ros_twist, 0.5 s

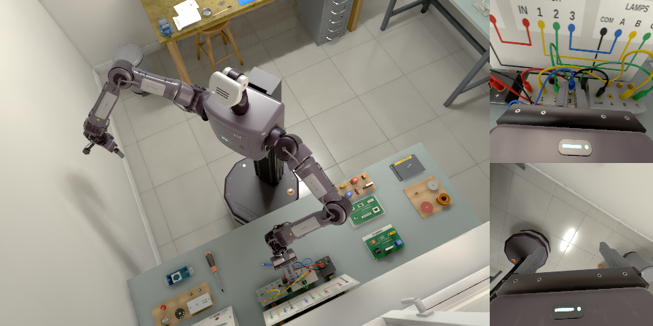R 403 -591 211, 0 0 -100, 0 -100 0, 110. L 445 469 73, 47 72 -52, 84 -54 0, 11. Base. Camera 585 482 1729, -28 -28 -92, -54 84 -9

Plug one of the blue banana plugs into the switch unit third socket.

right_twist: {linear: {x: -0.001, y: -0.001, z: 0.000}, angular: {x: 0.00, y: 0.00, z: 0.00}}
right_gripper: {position: 0.110}
left_twist: {linear: {x: -0.001, y: -0.001, z: -0.017}, angular: {x: 0.00, y: 0.00, z: 0.00}}
left_gripper: {position: 0.000}
cmd_vel: {linear: {x: 0.000, y: 0.000}, angular: {z: 0.000}}
